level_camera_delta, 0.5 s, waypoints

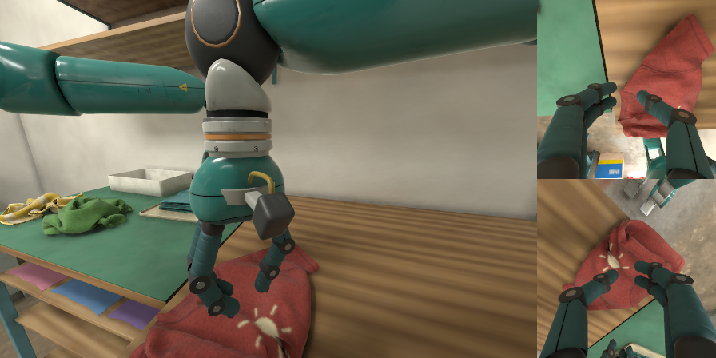R -26 164 164, 0 100 0, -89 0 -45, 22, tips 0 -20 145, 12 19 147, -12 19 147. L -91 164 353, -1 100 0, 91 0 -41, 27, tips 0 23 146, 12 -21 146, -12 -21 146. Base. Head 18 14. Camera 285, 0 25 97, 100 0 0

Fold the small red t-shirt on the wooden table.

R390553541502532493501t500500500i500500500m500500500 L559554507497569497501t500501500i500500500m500500500 B500500500
